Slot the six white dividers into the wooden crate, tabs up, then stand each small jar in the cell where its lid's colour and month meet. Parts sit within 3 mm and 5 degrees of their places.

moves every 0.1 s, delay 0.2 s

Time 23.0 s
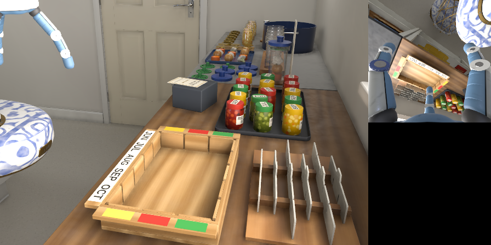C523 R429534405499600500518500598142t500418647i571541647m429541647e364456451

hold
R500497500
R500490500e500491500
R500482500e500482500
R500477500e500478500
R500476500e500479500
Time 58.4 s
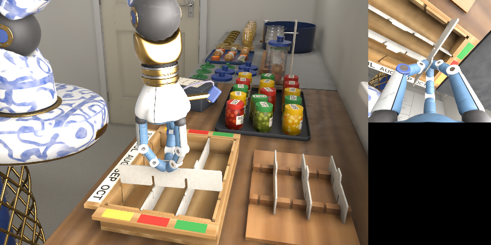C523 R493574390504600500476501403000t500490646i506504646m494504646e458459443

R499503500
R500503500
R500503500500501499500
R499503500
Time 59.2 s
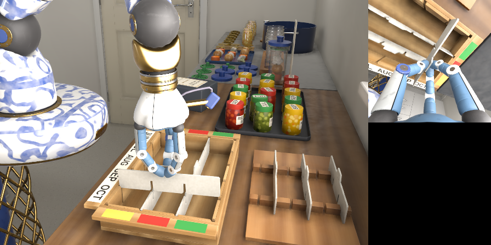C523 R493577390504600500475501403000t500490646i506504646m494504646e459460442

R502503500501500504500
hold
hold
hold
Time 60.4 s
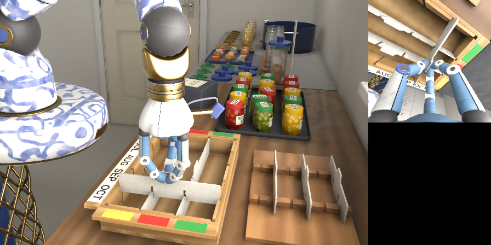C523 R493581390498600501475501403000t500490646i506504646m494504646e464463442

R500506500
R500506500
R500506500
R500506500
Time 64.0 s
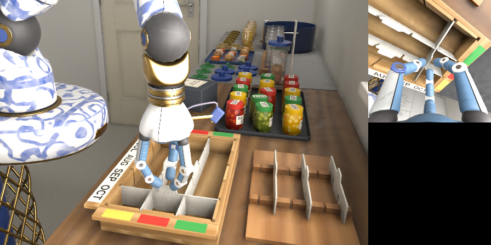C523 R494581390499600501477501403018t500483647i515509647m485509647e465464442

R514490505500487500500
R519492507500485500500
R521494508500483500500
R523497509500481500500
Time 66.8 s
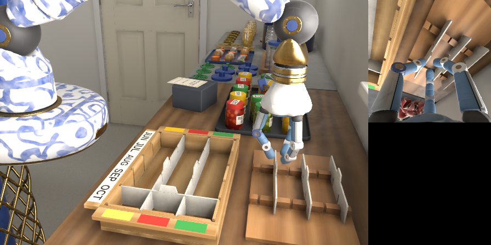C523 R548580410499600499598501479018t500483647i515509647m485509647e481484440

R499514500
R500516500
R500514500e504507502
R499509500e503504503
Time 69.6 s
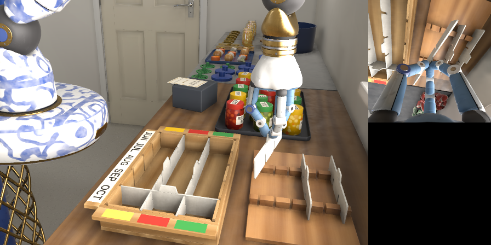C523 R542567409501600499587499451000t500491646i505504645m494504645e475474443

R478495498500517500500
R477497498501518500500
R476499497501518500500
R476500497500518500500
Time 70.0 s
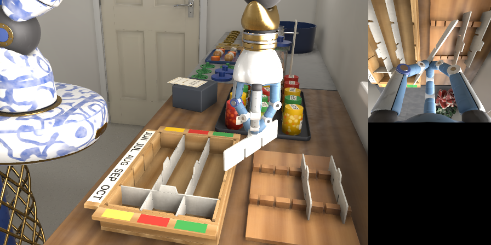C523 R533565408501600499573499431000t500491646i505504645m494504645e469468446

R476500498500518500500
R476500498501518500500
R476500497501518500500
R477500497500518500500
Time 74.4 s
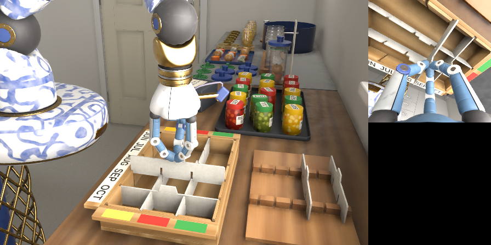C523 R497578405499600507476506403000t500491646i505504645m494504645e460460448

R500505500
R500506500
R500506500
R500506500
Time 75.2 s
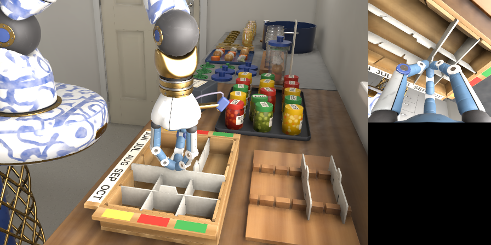C523 R497583405499600507476506403000t500491646i505504645m494504645e463462446

R499506500
R500505500
R500505500
hold
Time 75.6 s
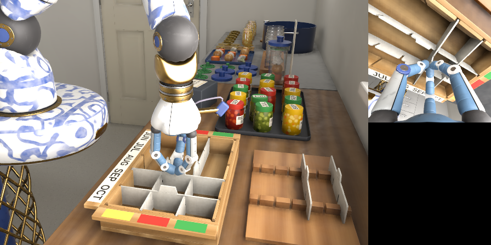C523 R497585405499600507476506403000t500491646i505504645m494504645e464463446

hold
R500501500
Rt500509495i492494494m508494494
Rt500500498i501499499m499499499
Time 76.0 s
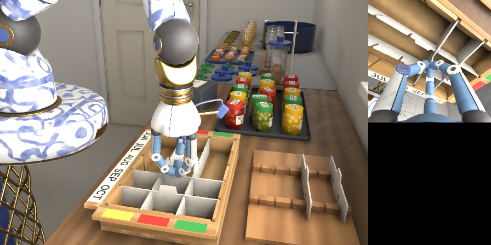C523 R497586405499600507476506403000t500491646i505504645m494504645e465464445

Rt500494500i508503501m492503501
Rt500493501i509504502m492504502
Rt500493501i508504502m493504502
Rt500497500i504502501m496502501
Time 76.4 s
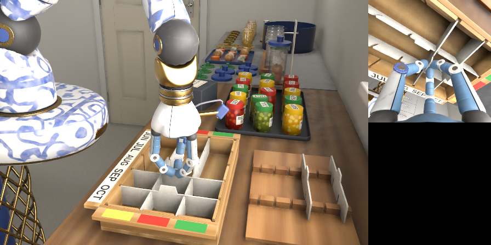C523 R497586405499600507476506403008t500487646i509506645m490506645e465464445

hold
R500498500t500501500
R500490500
R500481500
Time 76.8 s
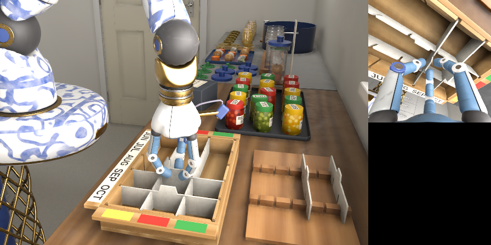C523 R497586405499600507476506403019t500482646i515509647m485509646e465464445

R503479500500497500500
R507483500500494500500
R514487500500490500500
R518491500500486500500
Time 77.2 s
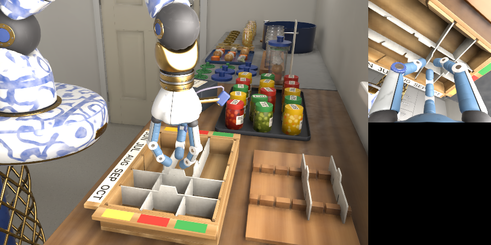C523 R498579405499600507479506402018t500483647i515509647m485509646e461461447

R523493501500484499500
R526495501500482499500
R527497500500481499500
R528499500500481499500
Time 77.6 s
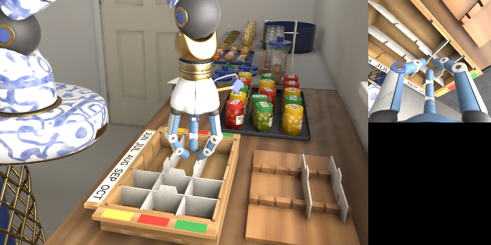C523 R507575405498600506501506400018t500483647i515509647m485509646e462462447

R529499501500481499500
R528500501499482499500
R528500500499482498500
R528500500500481498500
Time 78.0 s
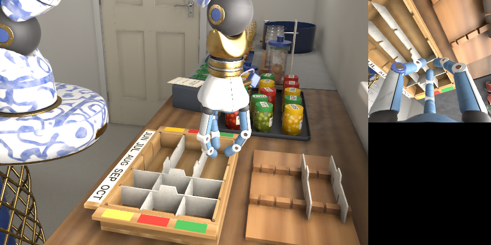C523 R519575405497600505530506405018t500483647i515509647m485509646e467466445

R528500500500481499500
R528500501499481499500
R528500501499481498500
R528499500500481498500e513517497
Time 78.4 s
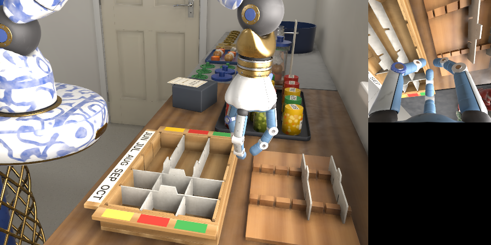C523 R531575405497600504556505417018t500483647i515509647m485509646e473472443

R528500501500482499500e513519496
R528500502499482499500e512519494
R528500500499481498500e512521493
R528501500499481498500
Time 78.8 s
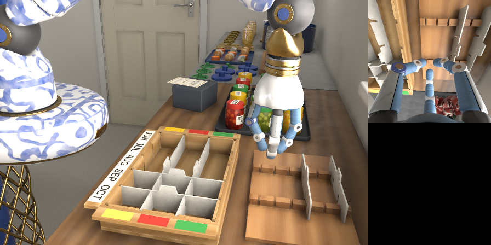C523 R544575405497600502577504436018t500483647i515509647m485509646e479480441

R528503500499481498500
R526504501499482499500
R521505500499485499500
R516507500500488499500
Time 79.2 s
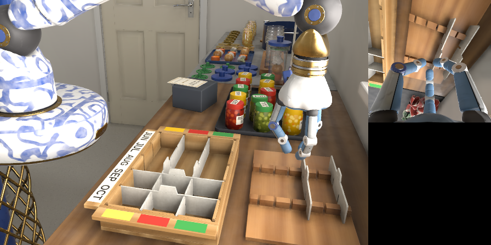C523 R556576405498600500592502461018t500483647i515509647m485509646e484491437

R510508501500492499500
R505509500499494499500
R502506500
hold
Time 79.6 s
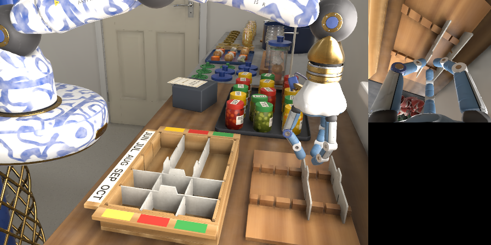C523 R562579405499600499597501477018t500483647i515509647m485509646e488501434

hold
hold
R499507499
R499514499
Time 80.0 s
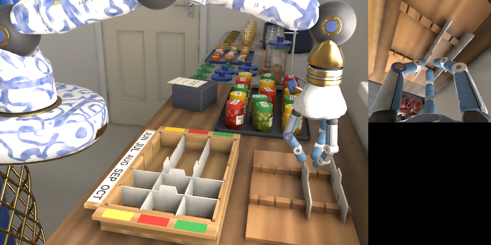C523 R563580405499600499598500478018t500483647i515509647m485509646e488502434

R500517499
R500515500
R500508500
hold
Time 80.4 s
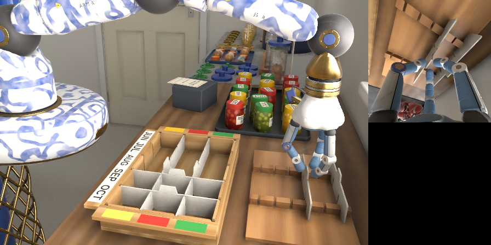C523 R562586405499600499598501478018t500483647i515509647m485509646e488504434

hold
R500500500t500503500i497498500m502499500
Rt500505500i495497500m504498500
Rt500505500
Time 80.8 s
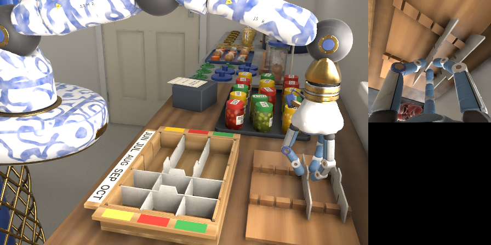C523 R562587405499600499598500478018t500483647i515509647m485509646e489505434

Rt500505500i495497500m504497500
Rt500505500i495497500m504497500
Rt500501500i499499500m504497500
Rm505497500
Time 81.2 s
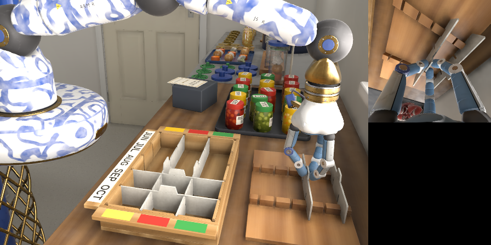C523 R562587405499600499598500478007t500489647i510506647m489506647e489505434

Rm506497499
Rt500503498i497498498m502498498
Rt500508496i491494495m507495495
Rt500513494i485491491m512492491
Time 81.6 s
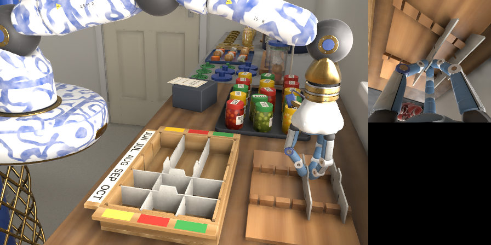C523 R562587405499600499598500478005t500488647i509506647m493505648e489505434

Rt500515492i484490489m515490489
R500499500i486490490
R500493500t500513493
R500485500
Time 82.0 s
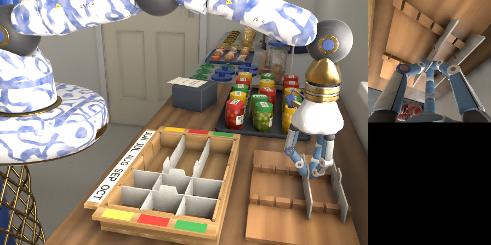C523 R562587405499600499598500478000t500491646i506505646m494504646e489505434

R499474500
R498466501501498500500
R495469503501493500500
R493476504500488500500
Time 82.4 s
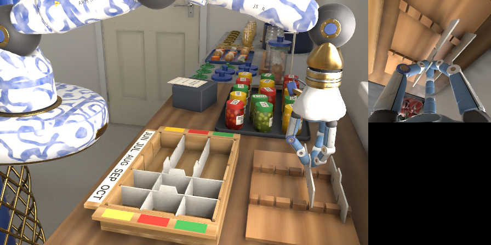C523 R562579405499600499598500479000t500491646i506504646m494504646e488502434

R489480506499486501500
R485483507500486501500
R481487510500485501500
R478491512500484501500m513489491
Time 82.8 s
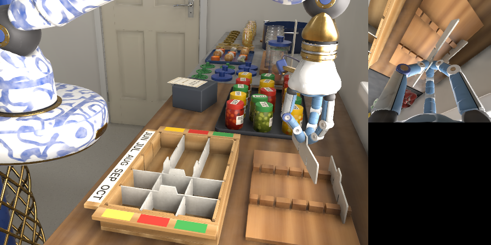C523 R558568407499600499600501496000t500491646i506504646m494504646e484492436

R475494514500483501500
R473497513500482501500
R473498513500482502500
R474499515500482502500
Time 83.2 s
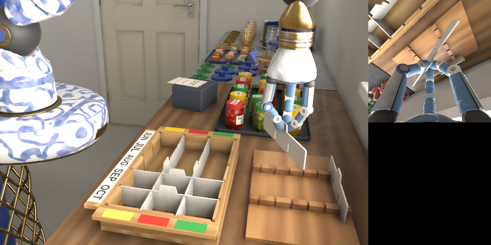C523 R548565413499600499598501521000t500491646i506504646m494504646e477479440

R474499514500482501500
R473499514500482501500
R473500514500482502500
R473500514500482502500
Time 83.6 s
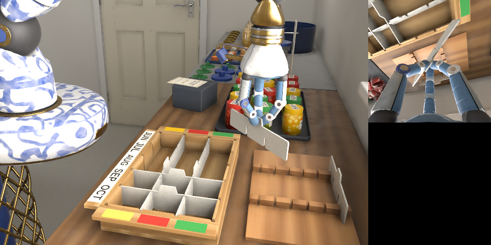C523 R537565419498600498588502547000t500491646i506504646m494504646e469468443

R473500514500482502500
R473499514500482502500
R474500514501482501500
R473500514501482501500e482488505
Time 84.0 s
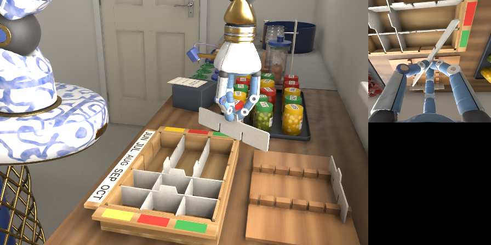C523 R525565425497600497571504570000t500491646i506504646m494504646e460460444

R473501513501482502500t499514493i487489491e484489506
R474503514501482502500
R477507512500484502500
R480509509500486502500
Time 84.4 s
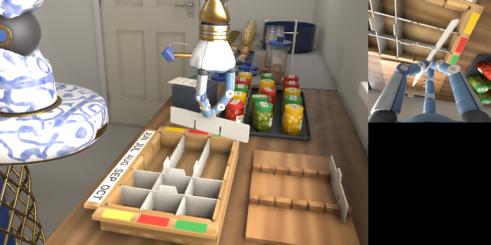C523 R513565432496600498549504587000t500490647i506504646m494504646e452455447

R486510508501488501500
R491512505501490501500
R495514502500493501500t499514492m512488490
R498514501500495500500
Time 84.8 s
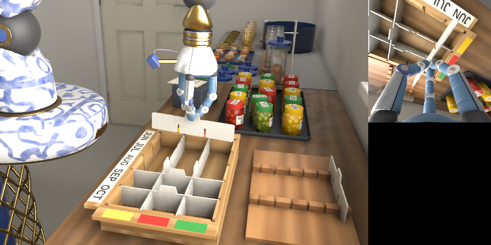C523 R506569436495600497530504595000t500490647i506504646m494504646e448452447

R499509500500497500500
hold
hold
hold
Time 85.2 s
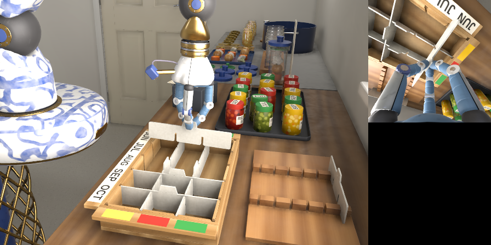C523 R505574436495600497523504597000t500490647i506504646m494504646e451454447

R501500501501500500500
R503501501501499500500t499515492i488489491
R503501500501498500500
R501502500
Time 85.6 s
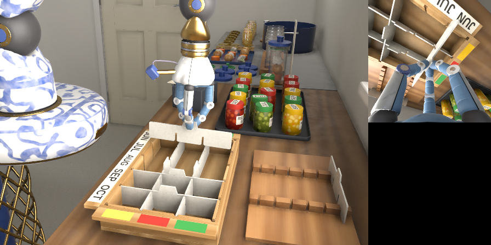C523 R505574436495600498523503597000t500490647i506504646m494504646e451454446

R500503500
R500503500t499515492m512489491
R501503500500500501500t499515492
R501503500t499515492i489490492
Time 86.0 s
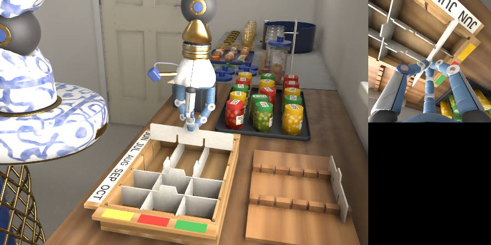C523 R506576436495600498522503598000t500490647i506504646m494504646e452454446

R501503500t499515492
R501502499500500499500t499515492
R500503499500500498500t499515492
R499504500499500496500t499515492
